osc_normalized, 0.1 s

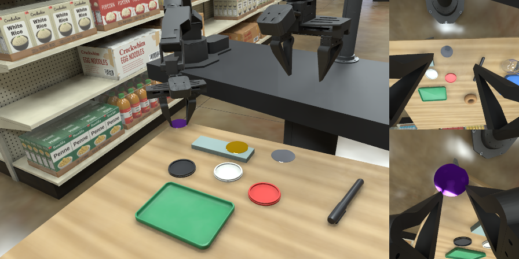R 413 -177 14, 7 5 -100, -81 59 -3, 38. L 338 122 183, -3 5 -100, 7 100 4, 66. Camera 909 397 415, -60 -63 -49, -69 72 -8

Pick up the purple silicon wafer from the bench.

[-0.005, -0.008, 0.000, 0.000, 0.003, 0.001, -0.15, 0.000, 0.002, -0.001, 0.000, 0.000, 0.000, -1.00]
